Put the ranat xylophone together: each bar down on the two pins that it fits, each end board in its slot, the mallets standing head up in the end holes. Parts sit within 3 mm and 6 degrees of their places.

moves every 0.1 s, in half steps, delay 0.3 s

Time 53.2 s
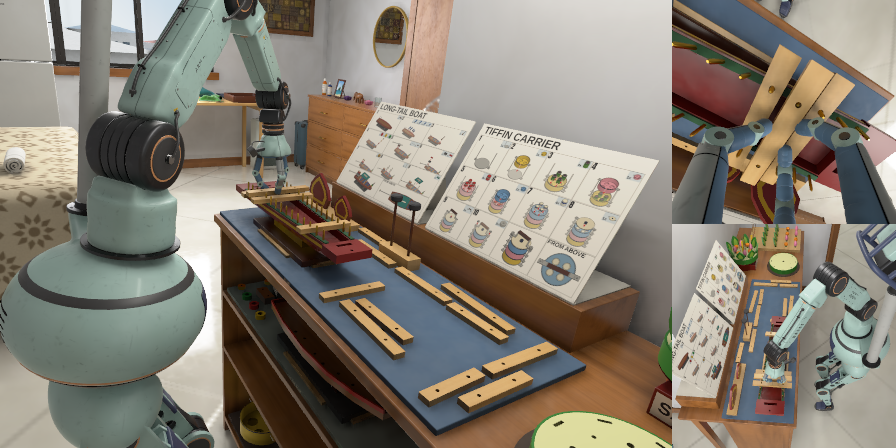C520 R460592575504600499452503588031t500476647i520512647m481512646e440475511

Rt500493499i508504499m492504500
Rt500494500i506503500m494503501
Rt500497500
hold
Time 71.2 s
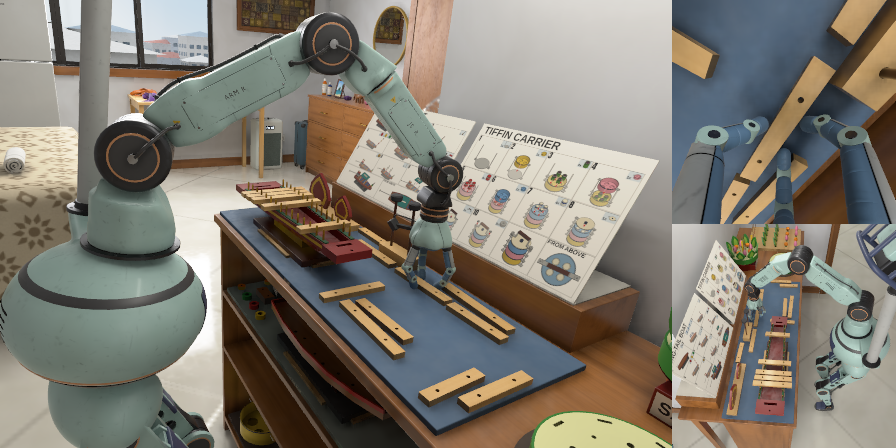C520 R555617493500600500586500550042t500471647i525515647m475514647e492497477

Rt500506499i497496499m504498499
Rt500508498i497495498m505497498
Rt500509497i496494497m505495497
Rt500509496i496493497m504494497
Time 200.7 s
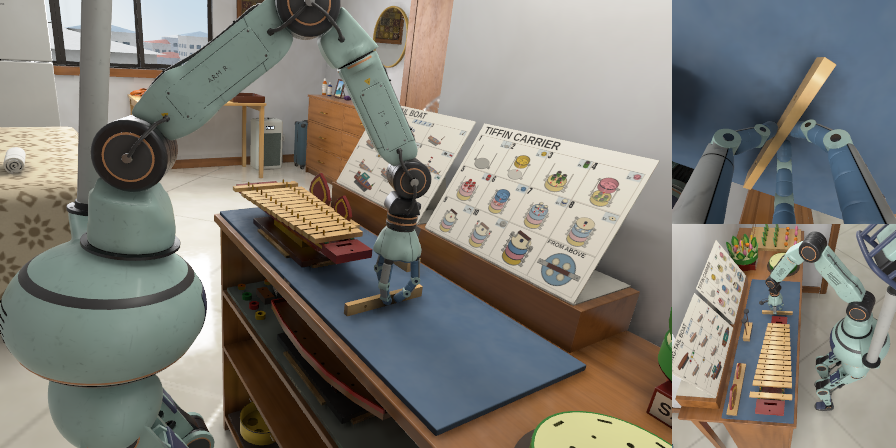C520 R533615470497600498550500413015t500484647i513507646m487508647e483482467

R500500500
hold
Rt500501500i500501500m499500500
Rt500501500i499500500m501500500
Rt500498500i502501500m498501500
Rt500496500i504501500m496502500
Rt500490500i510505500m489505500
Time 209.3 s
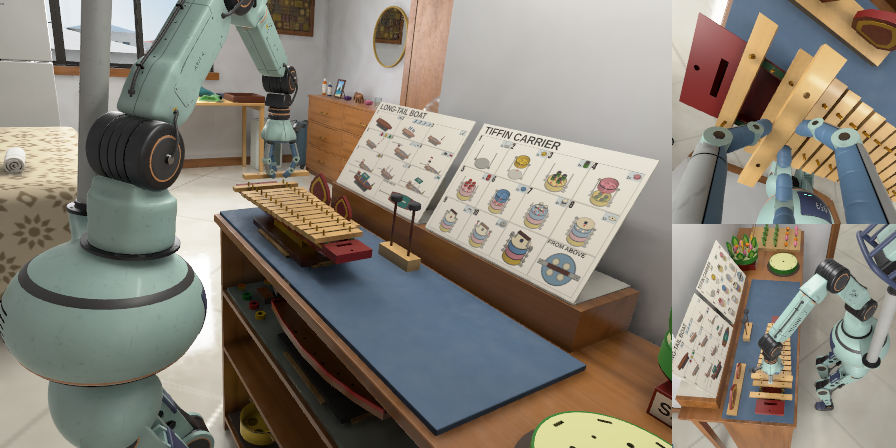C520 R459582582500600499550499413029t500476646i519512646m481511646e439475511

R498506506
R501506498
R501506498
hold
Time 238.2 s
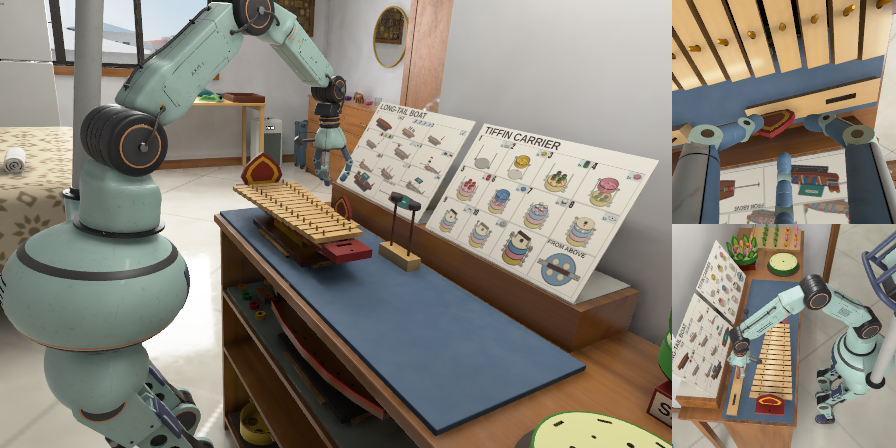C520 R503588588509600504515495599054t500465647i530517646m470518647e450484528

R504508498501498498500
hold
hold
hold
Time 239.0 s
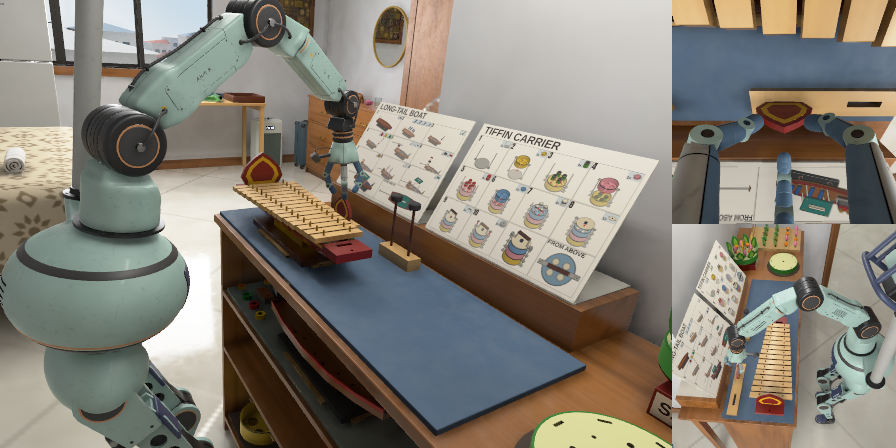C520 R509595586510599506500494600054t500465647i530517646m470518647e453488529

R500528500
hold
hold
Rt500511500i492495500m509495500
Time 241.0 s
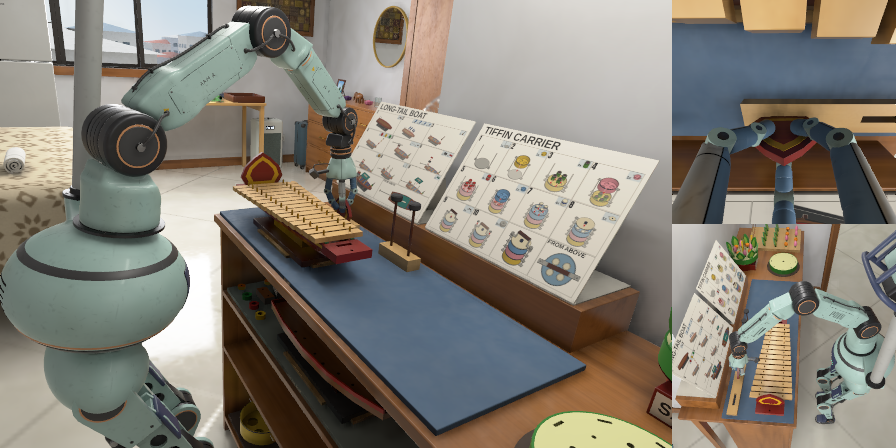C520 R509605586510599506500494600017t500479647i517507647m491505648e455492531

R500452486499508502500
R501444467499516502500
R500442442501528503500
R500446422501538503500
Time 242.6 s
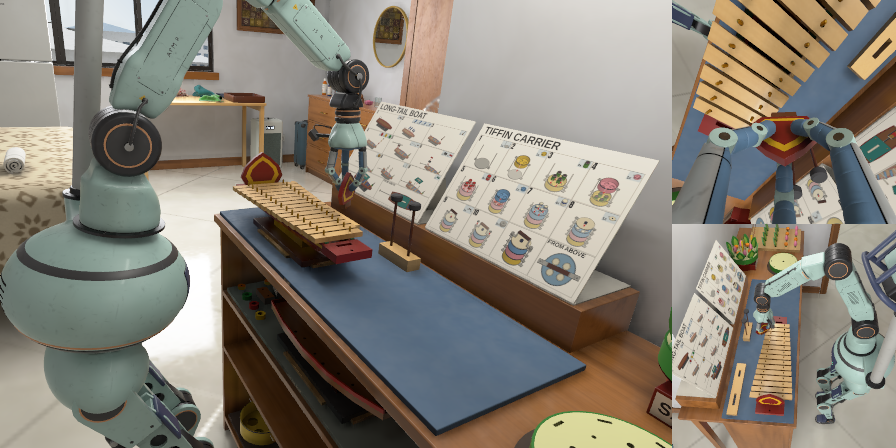C520 R509573525507600496587496549017t500480647i517508647m491506648e439462497

R501516406497546498500
R500530418497540498500
R499538448497526498500
R500538478498512499500
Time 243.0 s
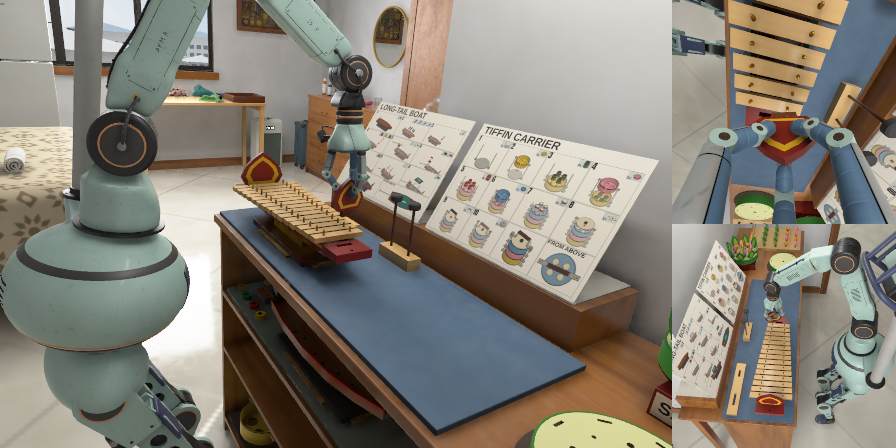C520 R508574503506600492599495513017t500480647i517508647m491506648e437460490

R501526496
R500512500
R499506502
R500506500
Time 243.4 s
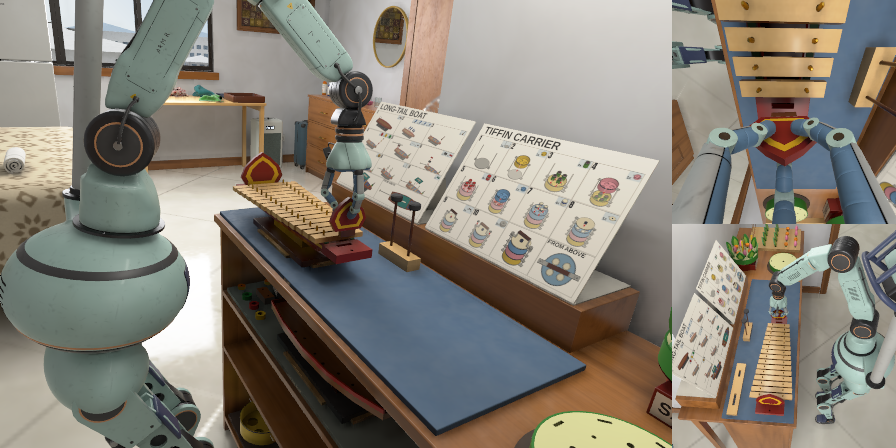C520 R509581496505599491600495500017t500480647i517508647m491506648e441462489

hold
R500500500
hold
hold
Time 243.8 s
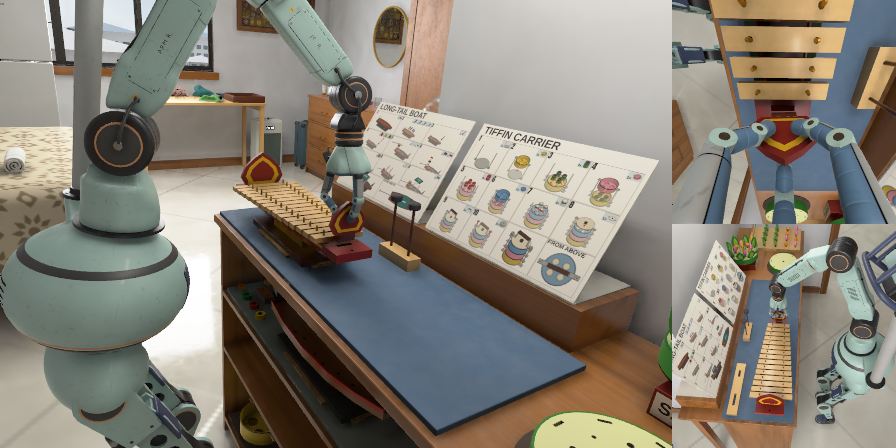C520 R508582496505599490600495501017t500480647i517508647m491506648e442462490

hold
R499500502500502500500
hold
R496500502500504500500
R496502502500504500500
R496504502500504500500
R499506502
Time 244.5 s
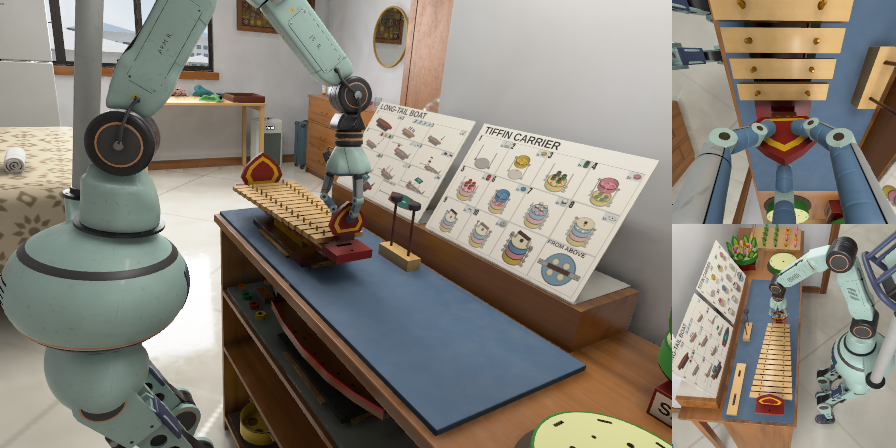C520 R508582497505599490600495500017t500480647i517508647m491506648e441462490

R500508500500502500500
R500510500
R500510500
R500508500
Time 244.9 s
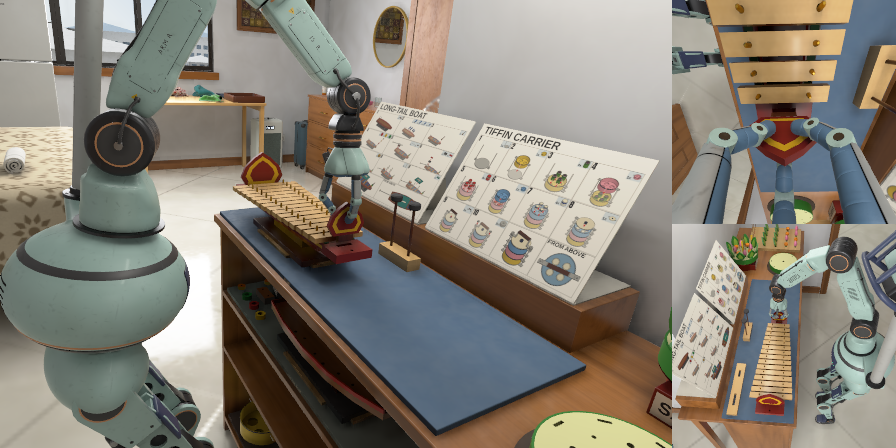C520 R508583497505599490600495497017t500480647i517508647m491506648e442462490

R500508500
R498510499
R498510499503500499500
R501510498
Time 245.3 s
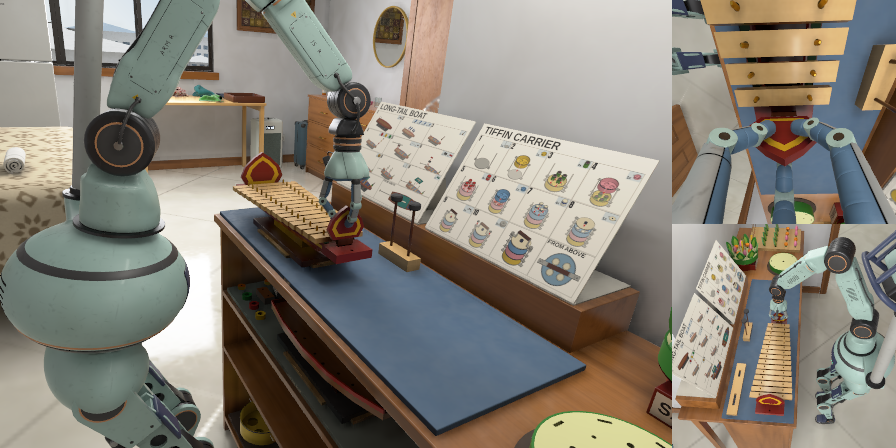C520 R508585497505599490600495497017t500480647i517508647m491506648e443463490

R501510498502500501500
R500508500502500501500
R498506499503500499500
hold
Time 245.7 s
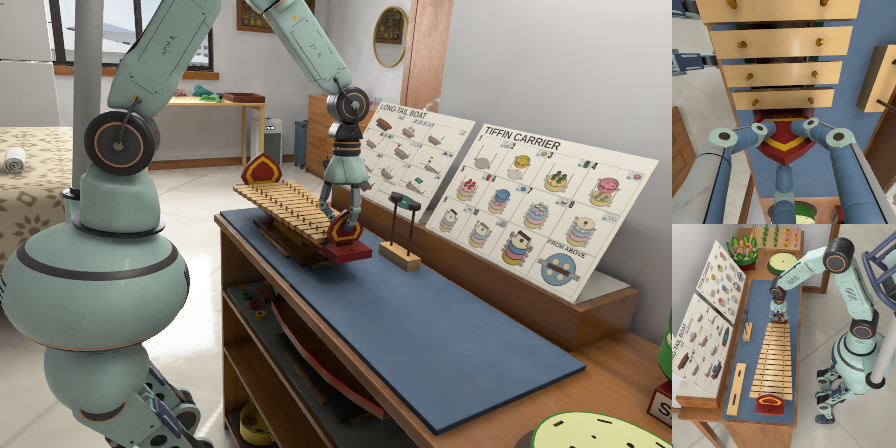C520 R508588497505599491600495496017t500480647i517508647m491506648e445464490

R500500500
hold
hold
Rt500501500i499500500m501499499
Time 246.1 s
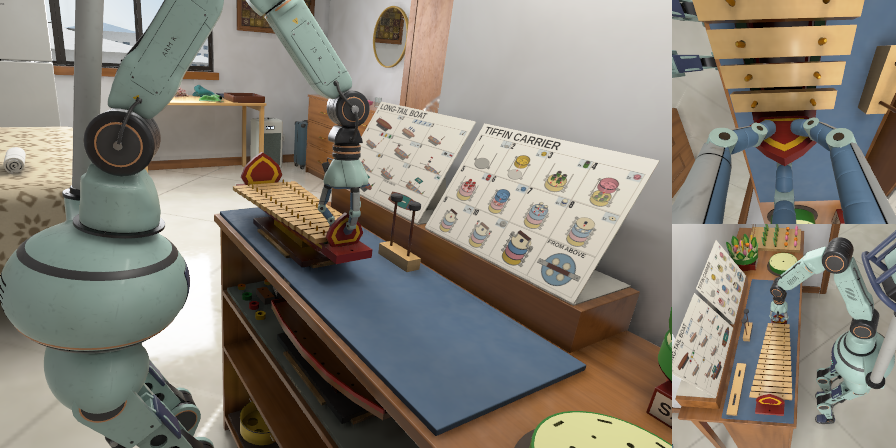C520 R507589497505600493600495496017t500480647i517508647m491506648e445464490

Rt500499500i499500500m501500500
Rt500498500i502501500m498501500
R500498500t500495500i504503500m498501500
R500488500t500489500i509506499m487507498
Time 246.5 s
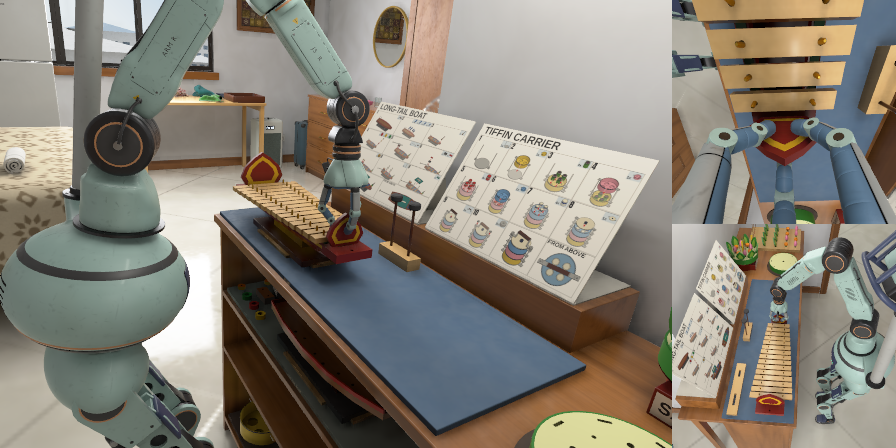C520 R507589497505600493600495496018t500480647i517508647m490506649e445464490

R500476500t500483500i515511499m477513497
R500458500t500490500i510508500m482510498
R506444502500498500500m490506499
R532448514501492503500i501501500
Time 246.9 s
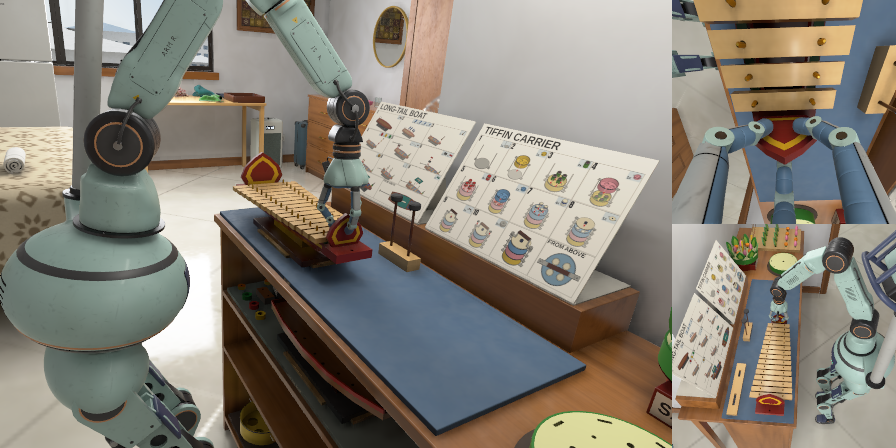C520 R508587497505600493600495496032t500472647i523511647m484510648e444463490

R561460532502488504500
R582474543504484505500
R589482546504482505500
R592486546505482503500m500499500
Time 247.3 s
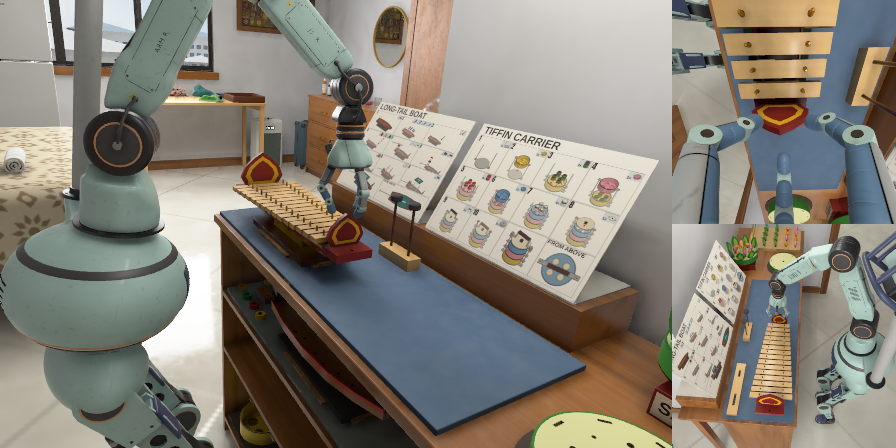C520 R512576499504600493600496500054t500465647i530518647m470518646e443462490

R591490545505482503500
R588494545505480503500
R585498546504482501500
R566510535503486499500
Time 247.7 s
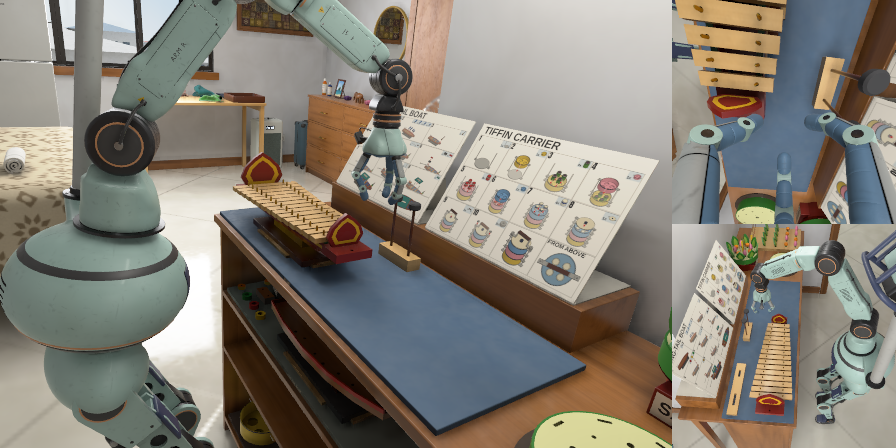C520 R532572509501600497599499513054t500465647i530517647m470518646e457472494

R540520520503492499500
R519516508503496499500
hold
hold
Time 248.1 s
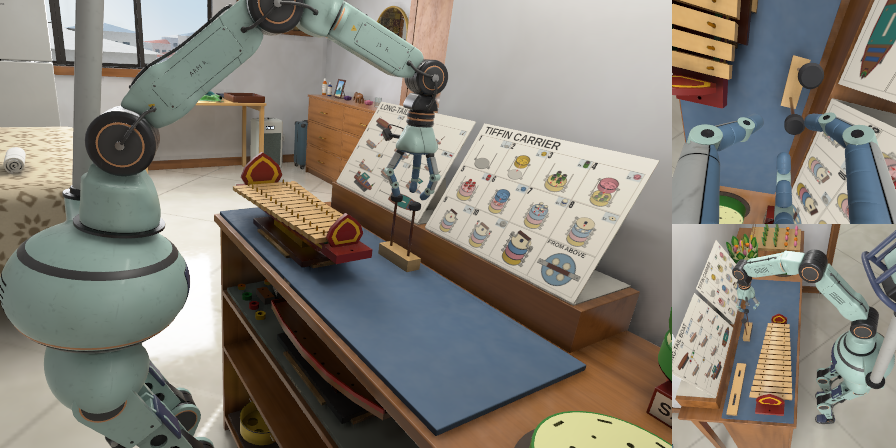C520 R547573518499600499597501525054t500465647i530517647m470517646e469485498

hold
hold
R498514499t500506500i495497500m504498500
R498530499
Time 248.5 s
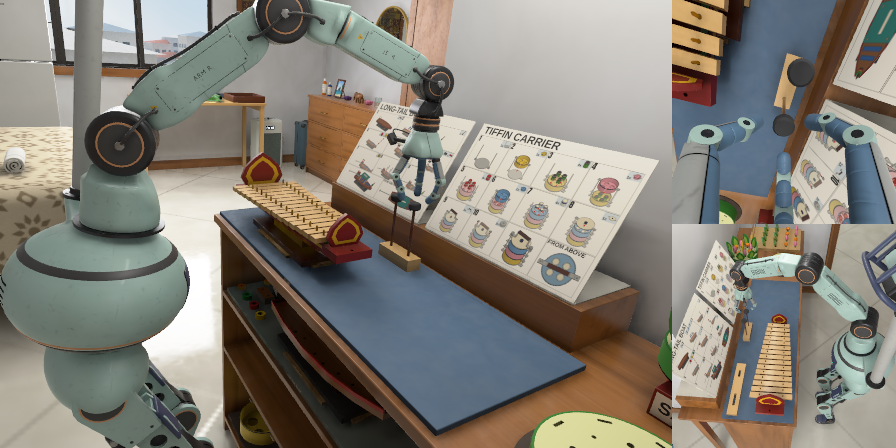C520 R549574518499600500596501526054t500465647i530517647m470517646e469485498

R500540500m504498500
R500546500t500503499i497498499m503499499
R500544500t500509497i490494496m510495497
R500534500t500501500i499500500m501499500
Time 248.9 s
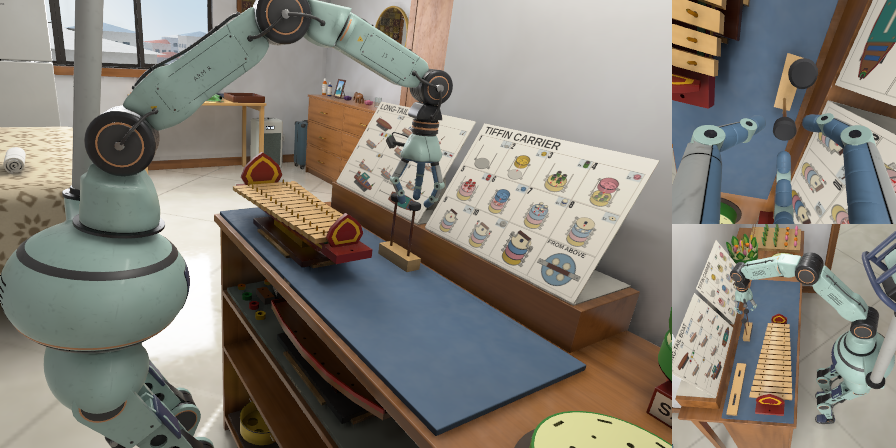C520 R549577518500600500597500526047t500469647i527516647m472516646e470486498

R500520500t500498501
hold
hold
hold
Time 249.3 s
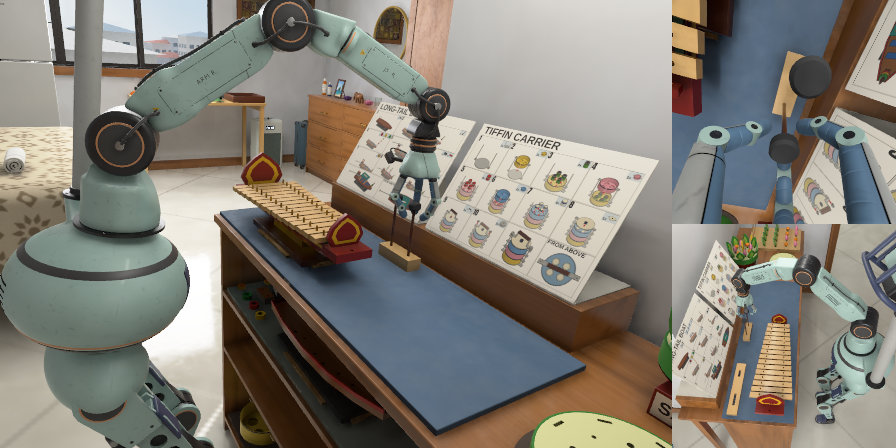C520 R549587518499600500597501526034t500475646i521512645m478513645e472489498

Rt500505500i496497500m504498501
hold
Rt500506500m504498500
Rt500506500i496498500m505497500
Rt500505500i496498500m505497500
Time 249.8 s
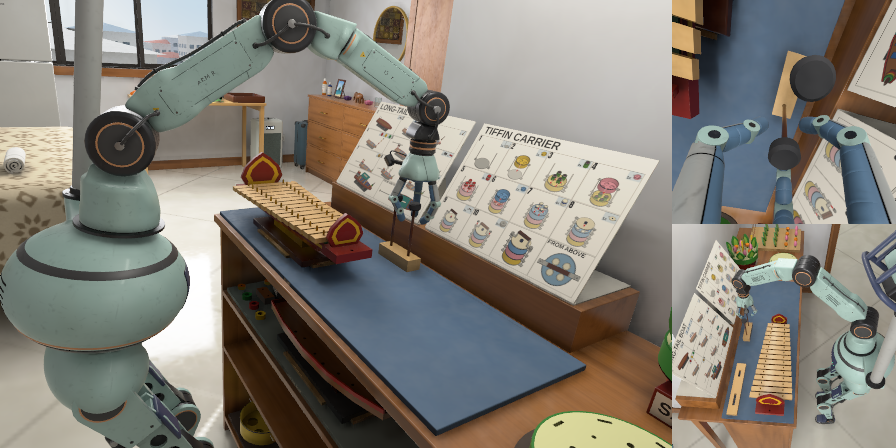C520 R549587518500600500597500526040t500472647i524514647m475514646e472489498

Rt500506500i496498500m505498500
Rt500506500i496498500m505497500
Rt500505500i496498500m505497500
Rt500506500i496498500m505497500
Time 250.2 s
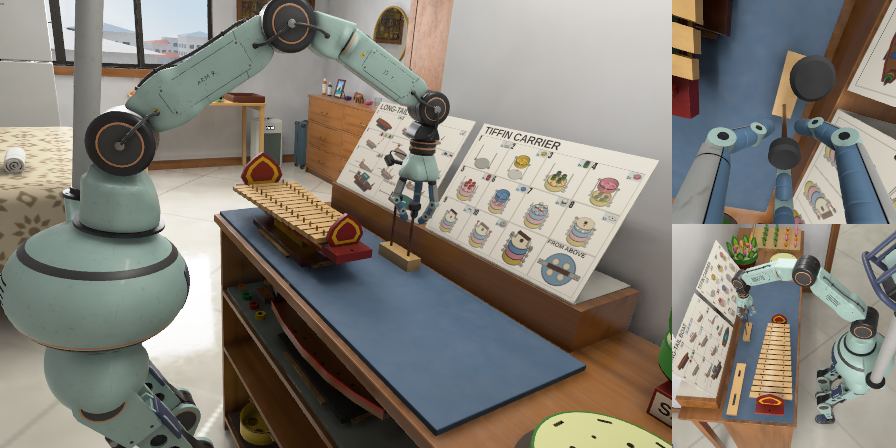C520 R549587518500600500597500526025t500481647i518511647m482510647e472489498

Rt500506500i496497500m505497500
Rt500506500i496497500m505497500
Rt500506500i496497500m505497500
Rt500506500i495498500m506497500
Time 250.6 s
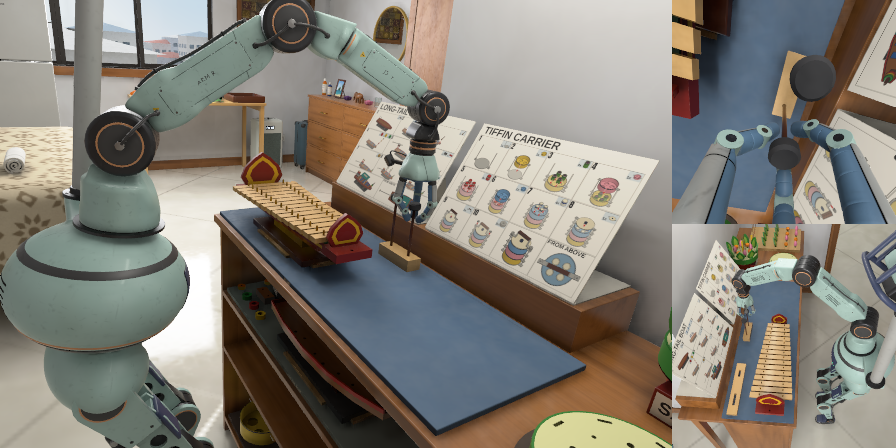C520 R549587518500600500597500526013t500487647i514508647m487507647e472489498

Rt500502500i495497500m506497500
Rt500503497i495498497m505497496
Rt500505496i492495494m509495493
Rt500506496
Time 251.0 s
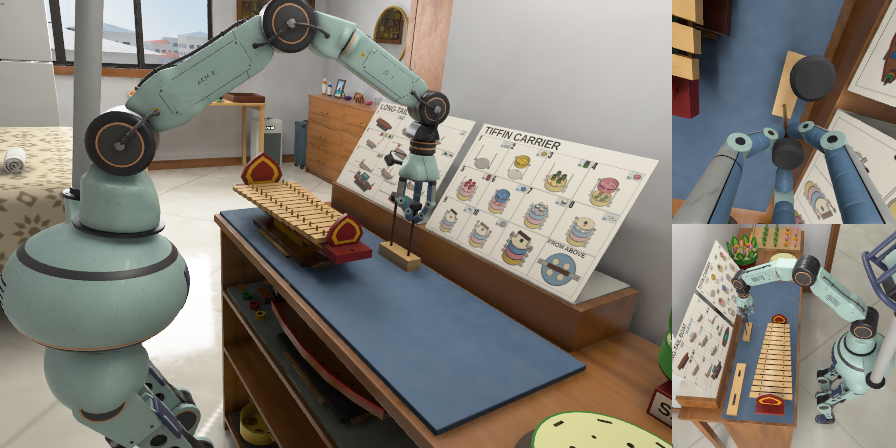C520 R549587518500600500597500526004t500493648i511506648m491505648e472489498

Ri493496496m508497496
hold
hold
R500482500t500504498i492497496
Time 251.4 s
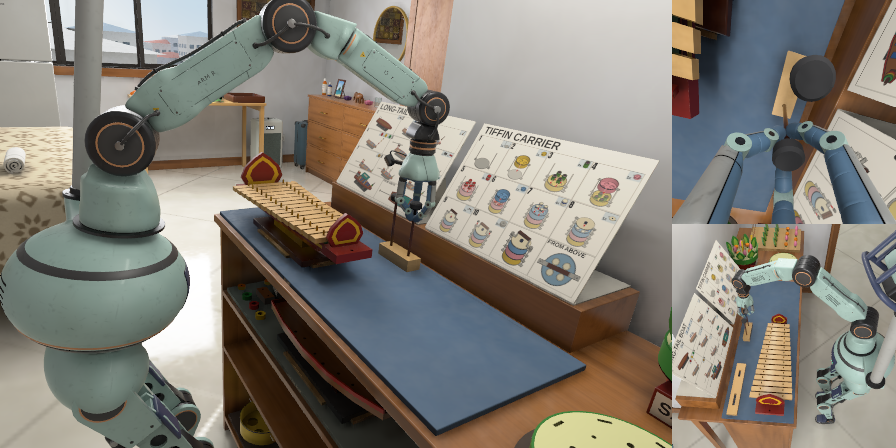C520 R549587518500600500597500526002t500494646i510505646m492504647e472489498

R500464500
R498456499
R498456499
R500454500
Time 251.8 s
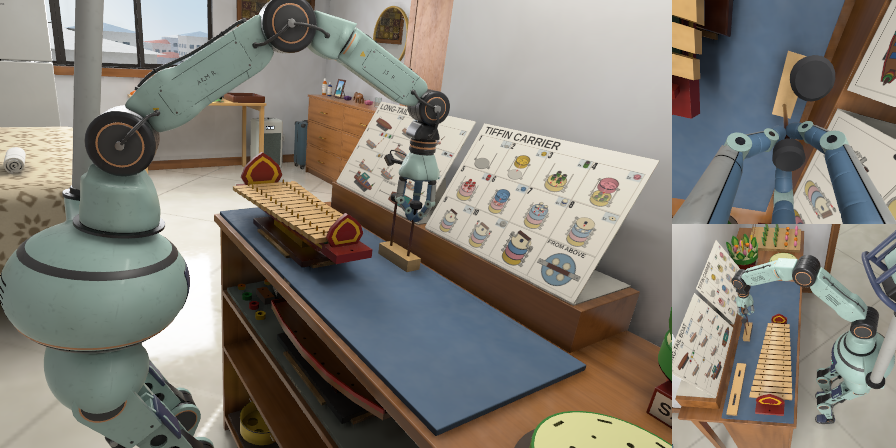C520 R549584518500600500597500526002t500494646i510505646m492504647e471488498

R501456498500498500500
R505460489500480500500
R509466477500462500500m509498495
R505470467500450500500
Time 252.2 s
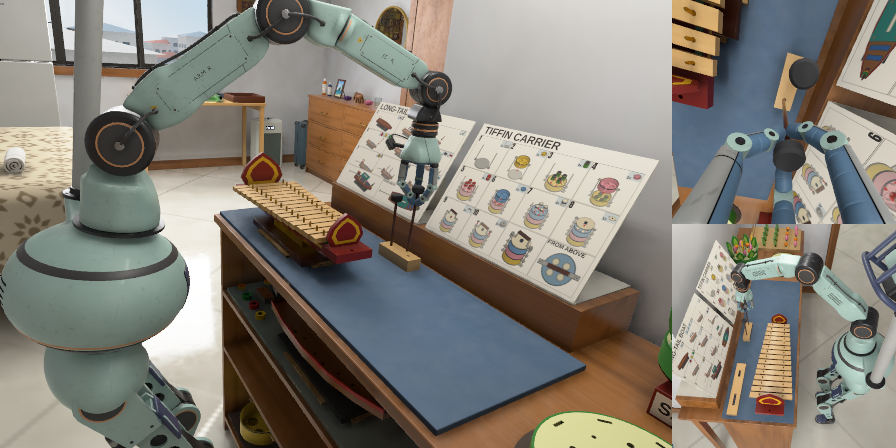C520 R549575518500600500596500526002t500494646i510506646m492504647e469484497

R497474462500444500500
R487478462500442500500
R480480462499442502500
R470480463499442502500
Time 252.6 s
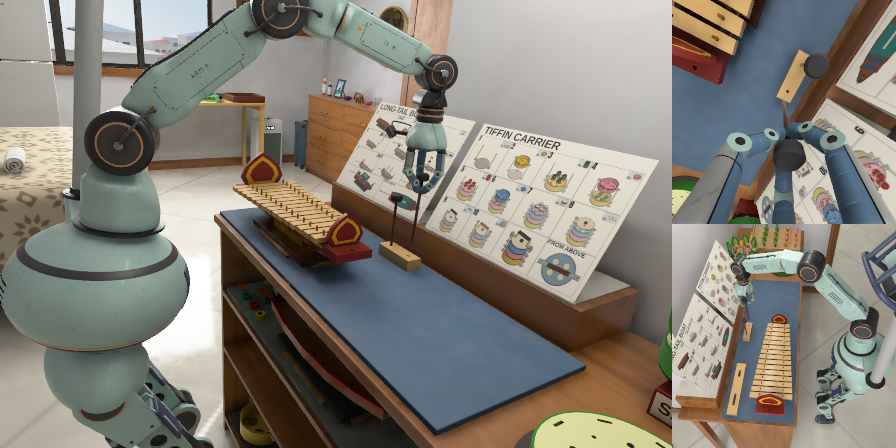C520 R550567513500600500584500554002t500494646i510506646m492504647e467482494

R460482463500442500500
R450482464500442500500
R440482464498442499500
R430484464499442502500
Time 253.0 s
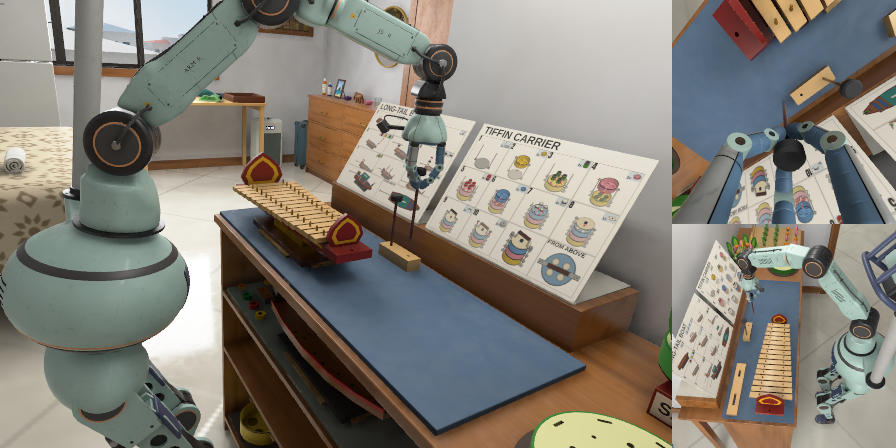C520 R544563504500600500553500585002t500494646i510506646m492504647e461475490

R423486464499442502500
R415490464499444502500
R412494467499448502500
R429504476499460502500
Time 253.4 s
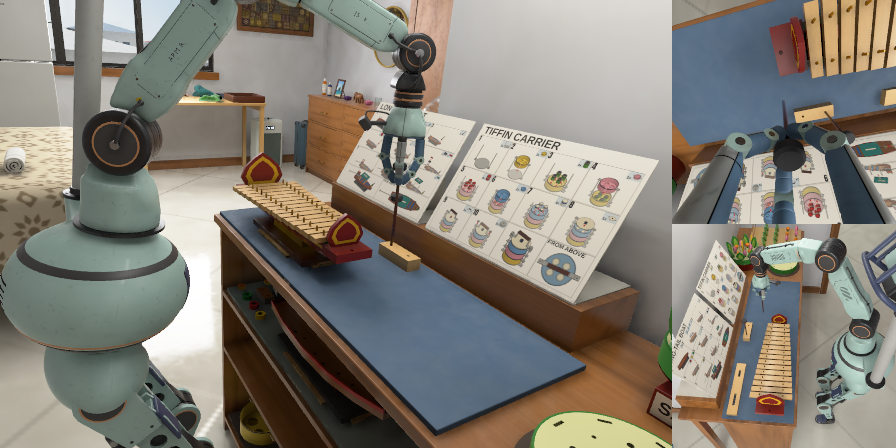C520 R530559496500600500511500599002t500494646i510506646m492504646e448465486

R456514487499476502500
R482514495499488502500
R497508498
R500506500
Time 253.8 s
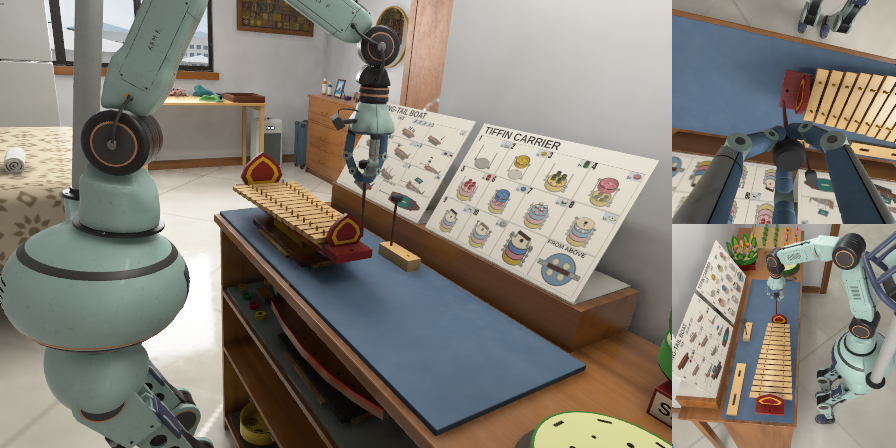C520 R513559490500600500477500597002t500494646i510506646m492504646e435458484

R500506500
hold
hold
hold
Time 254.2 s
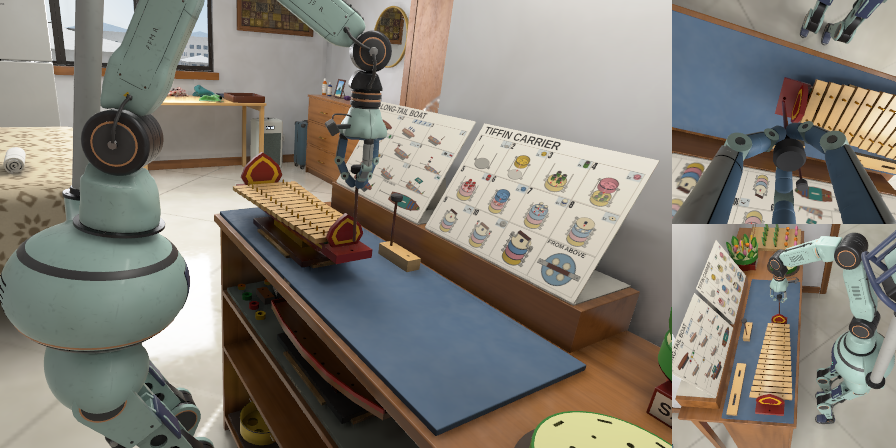C520 R512561489500600500474500596002t500494646i510506646m492504646e436459484

Rt500503499i492496495m508499496
hold
hold
R499504502
R496508502
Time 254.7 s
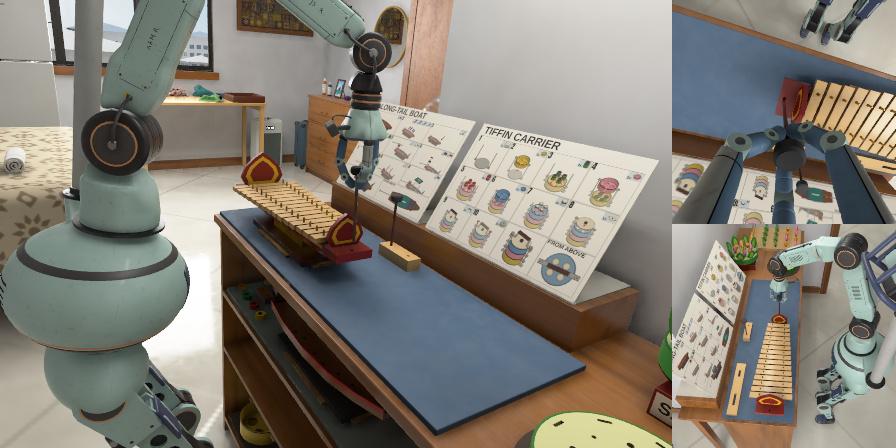C520 R512562489500600500474500596002t500494646i510505646m492504647e436459484

R497510501
R499510502
R500510500
R500510500
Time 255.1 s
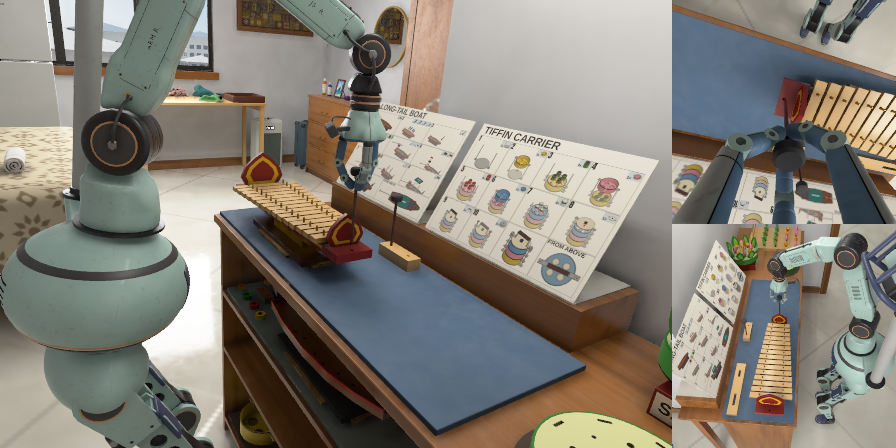C520 R512563490500600500474500596002t500494646i511505646m492505646e436459485

R500510500
R500510500
R500510500
R500510500
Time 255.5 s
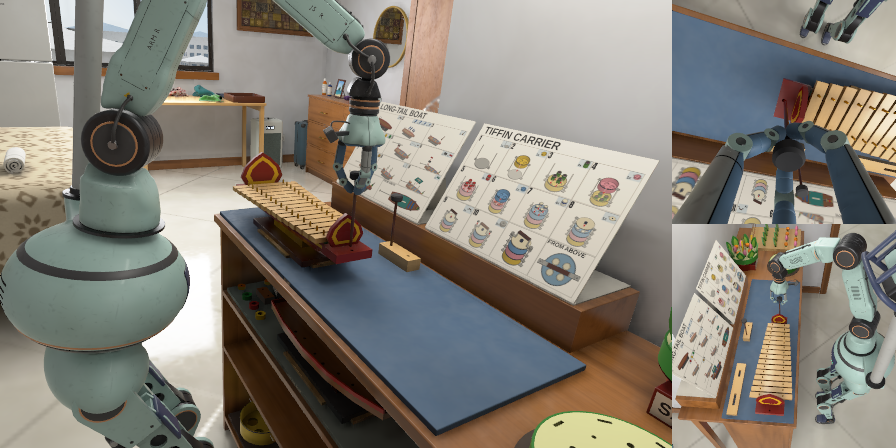C520 R512565490500600500474500596002t500494646i511505646m492505646e437459485

R499510502t501503499i491497496m508497496
R499510502
R500508500
Rt501501499i490499496
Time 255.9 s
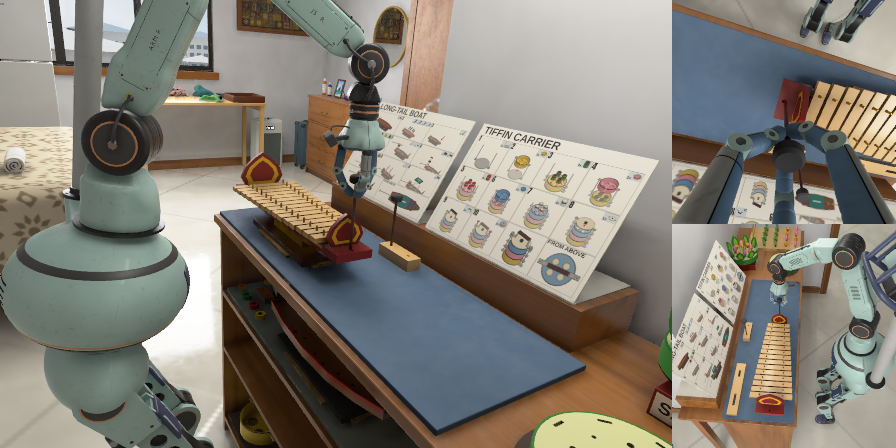C520 R512567490500600500474500596002t500494646i511505646m493505646e438459485

Rt500503498i494498498m507496497
R500500500m506496497
hold
hold
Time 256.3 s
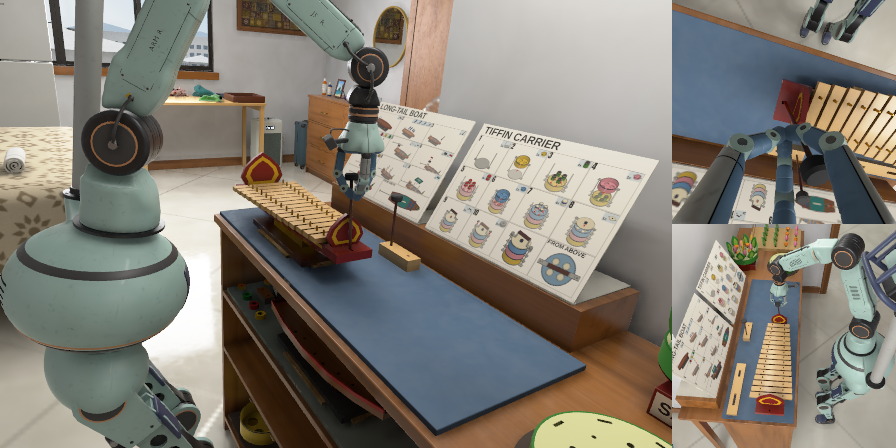C520 R512568490500600500474500596000t500495646i508504645m494504646e438460485

hold
hold
Rt500502499i497499499m503497498
hold
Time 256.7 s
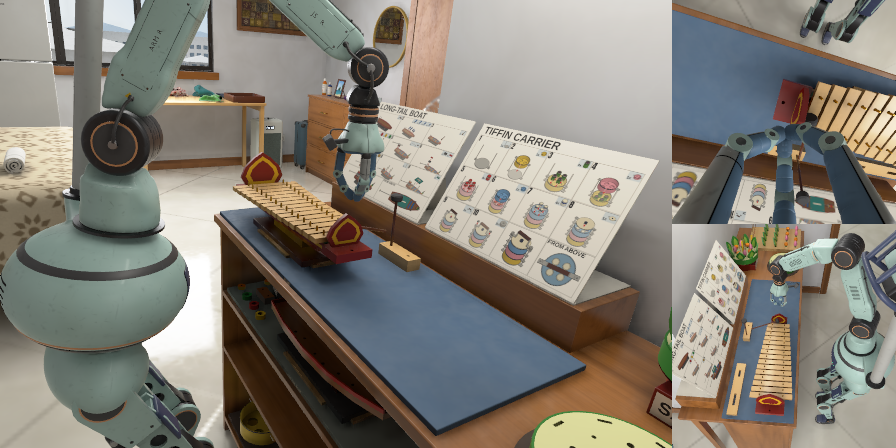C520 R512568490500600500474500596000t500495646i508504646m494505646e438460485

Rm503498498
hold
hold
R510496514500502500500t500498499i500501499m500500498
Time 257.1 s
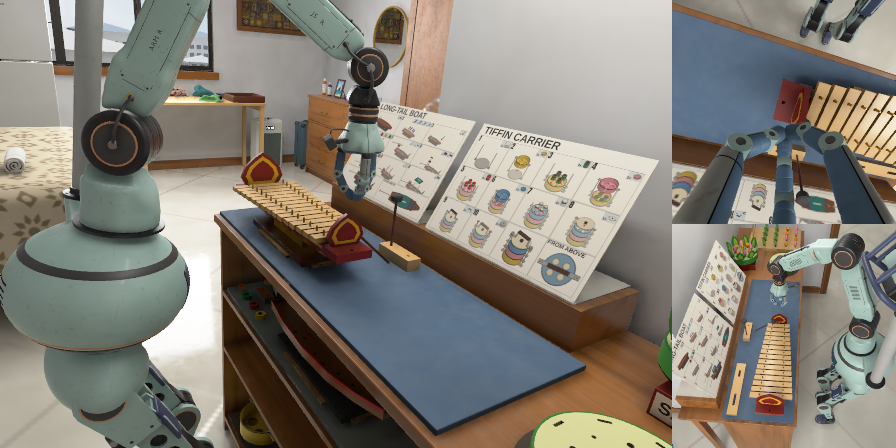C520 R512568490500600500474500596000t500494646i508504646m493504646e438460485

R521490533500506500500t500487501i509506501m490505501
R531492550500508500500t500479501i517510501m481510501
R539498560500510500500t500477500i518510501m481511501
R543502565501512498500t500485500
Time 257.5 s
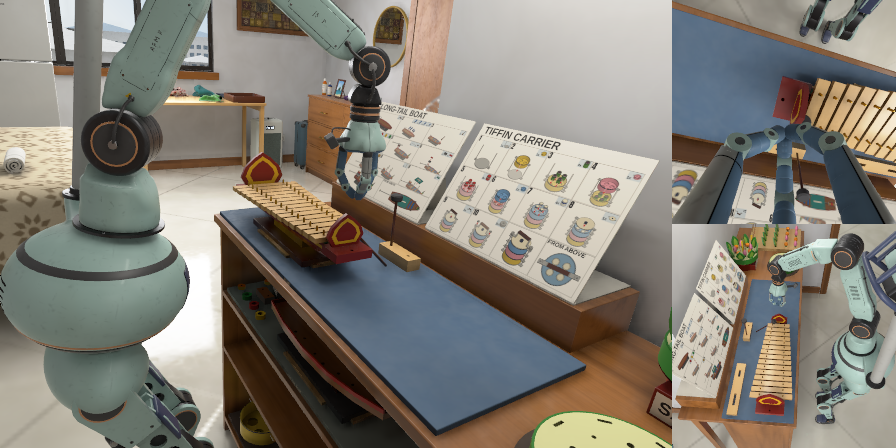C520 R514567493500600500476500597004t500491646i510505645m492505646e440460486

R544504566503512499500m494504500
R544506566502512501500t500498500
R542508567500512500500i501501500m499500500
R542510567501510498500
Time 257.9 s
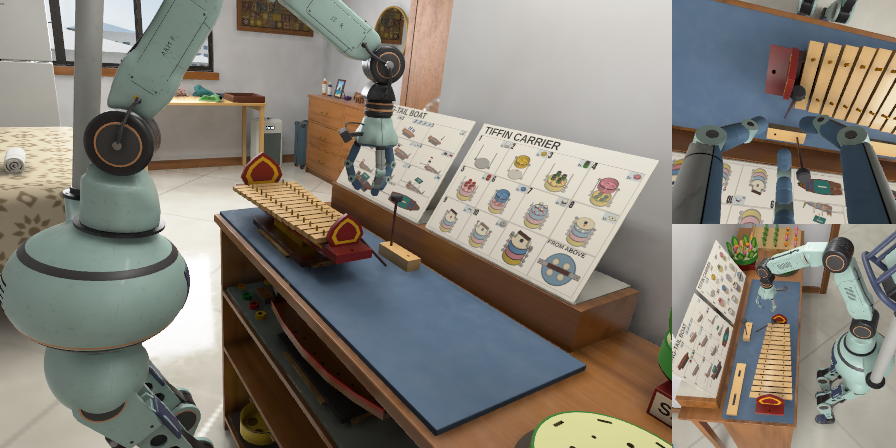C520 R523567507500600500484500599046t500469647i527515647m474516647e447465491

R543510565501510498500
R543512565501512498500
R541516564501512498500
R533522551501508498500
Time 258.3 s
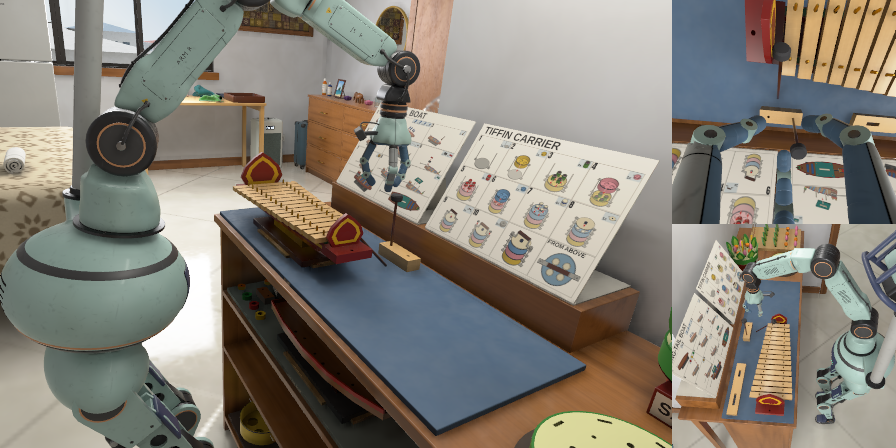C520 R532569522499600499493500600047t500468647i527516647m473516647e456473498

R521526533501504498500
R512520515
hold
hold
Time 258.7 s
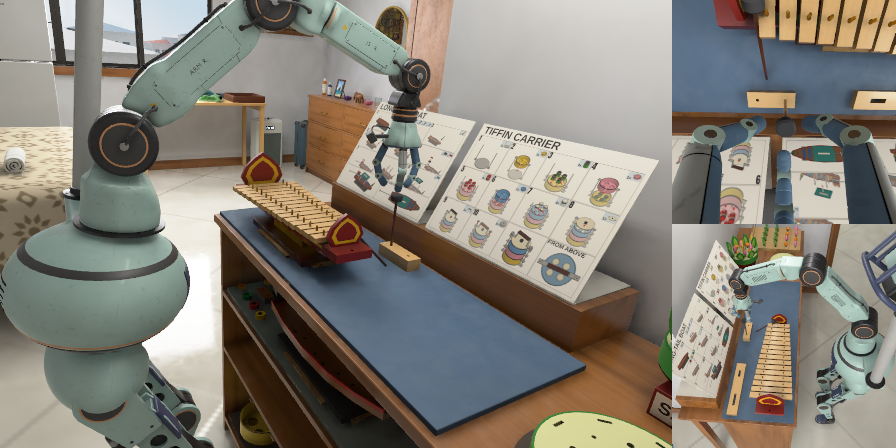C520 R539573533500600499499501600047t500468647i527516647m473516647e463481503

R498500499500502500500
hold
hold
R499512497t500501500i499499500m502499500
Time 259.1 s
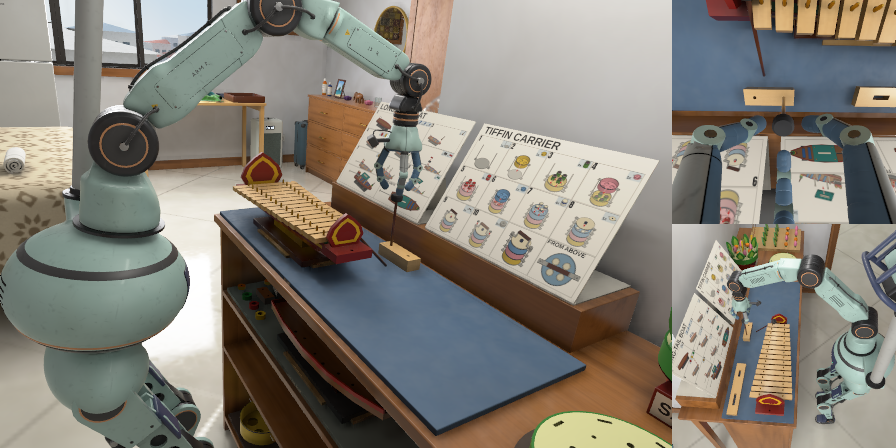C520 R540574534500600500500500600047t500468647i527516647m473516647e464482504

R499526497t500505499i494497498m506496498
R501538498t500503500i497499500m502499500
R500546500t500503499i496498499m504498499
R500544500t500499501i501501501m499501501
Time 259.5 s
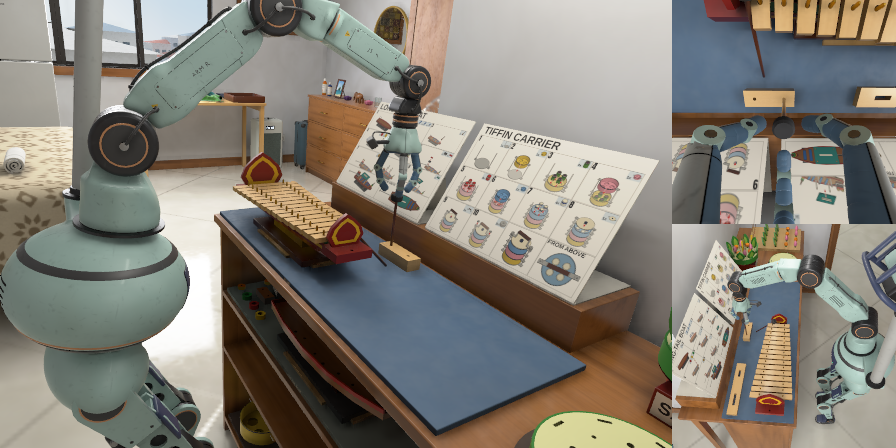C520 R540577533500600500500500600044t500470646i526515646m474515647e465483504

R500536500
R500520500t500499501i501500501
R500506500
hold
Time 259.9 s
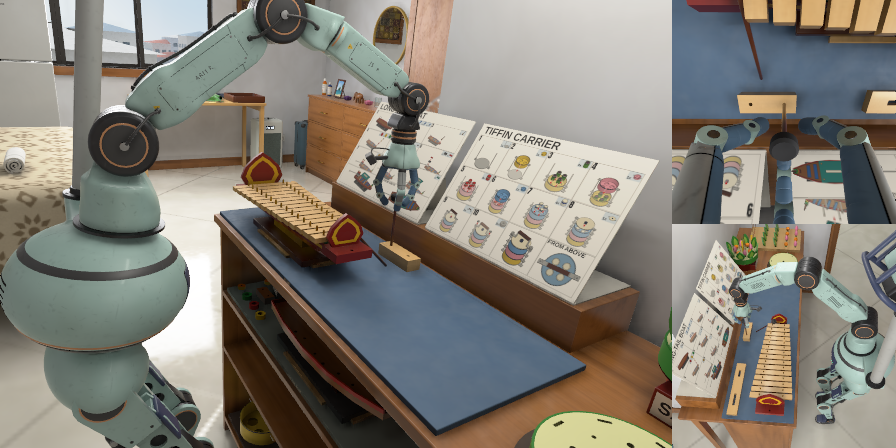C520 R540585533500600500500500600040t500471646i524514646m476514646e467485505

hold
Rt500506500i495497500m505497500
hold
Rt500506500i495497500
Rt500506500i495497500m505497500
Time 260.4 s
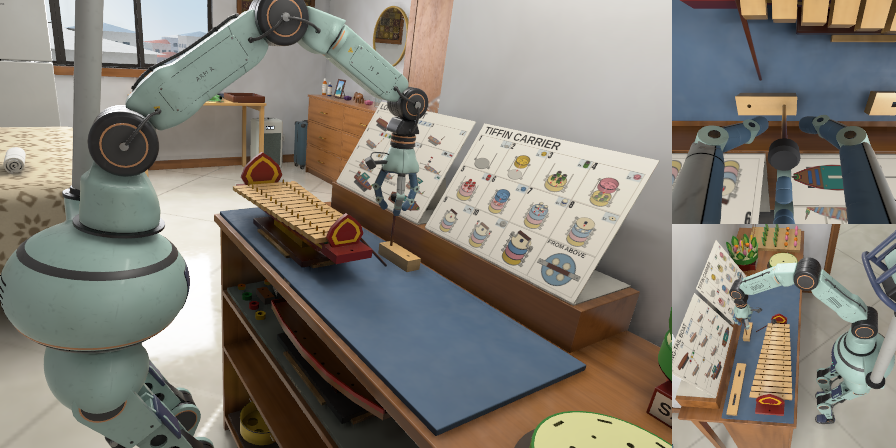C520 R540587533500600500500500600040t500472647i524514647m476514647e467486505

Rt500506500i495497500m505497500
Rt500506500i495497500m505497500
Rt500506500i495497500m505497500
Rt500506500i495497500m505497500
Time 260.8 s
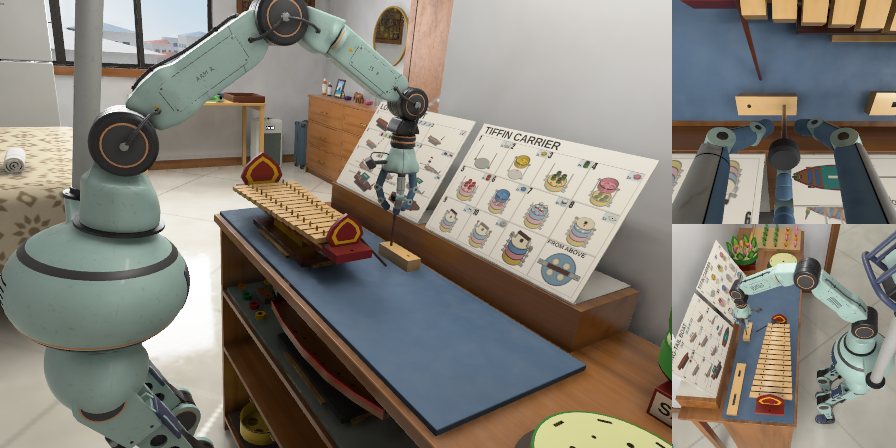C520 R540587533500600500500500600025t500480647i518510647m482510647e467486505

Rt500506500i495497500m505497500
Rt500506500i495497500m505497500
Rt500506499i495497499m505497499
Rt500506499i494497499m505497499
